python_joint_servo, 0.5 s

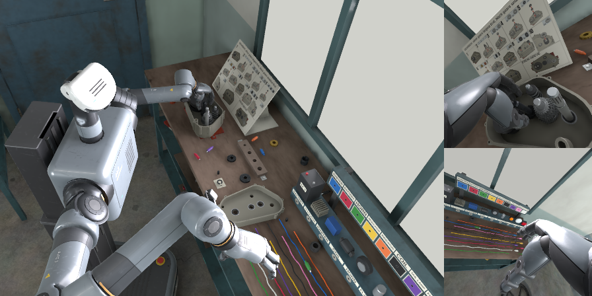R joints 52 101 -21 125 92 -79 46, 517 -299 450, 0 0 -100, 100 0 0, 96, tips 17 -13 122, 29 106 123, 6 107 125, -18 107 121. L joints -41 40 32 122 29 -66 42, 305 617 113, 1 1 -100, -66 -75 -1, 45, tips 16 -16 124, 26 -77 125, 6 -77 125, -13 -40 66. Torso joints 687. Base. Camera 451 -707 1303, -2 66 -75, 99 9 5
right.servo_j([0.900, 1.764, -0.372, 2.185, 1.599, -1.375, 0.810])
right.gripper.move(0.096)
right.move_thumb(0.017, -0.013, 0.122)
right.move_index(0.029, 0.106, 0.123)
right.move_middle(0.006, 0.107, 0.125)
right.move_ring(-0.018, 0.107, 0.121)
left.servo_j([-0.722, 0.705, 0.555, 2.134, 0.509, -1.144, 0.741])
left.gripper.move(0.045)
left.move_thumb(0.016, -0.016, 0.124)
left.move_index(0.026, -0.077, 0.125)
left.move_middle(0.006, -0.077, 0.125)
left.move_ring(-0.013, -0.040, 0.066)
torso.move(0.687)
base.move(0.000, 0.000, 0.000)

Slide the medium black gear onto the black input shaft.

right.servo_j([0.901, 1.763, -0.373, 2.184, 1.598, -1.377, 0.811])
left.servo_j([-0.645, 0.847, 0.595, 2.325, 0.565, -1.456, 0.944])
left.gripper.move(0.046)
left.move_thumb(0.016, -0.015, 0.124)
left.move_index(0.027, -0.078, 0.125)
left.move_middle(0.006, -0.078, 0.125)
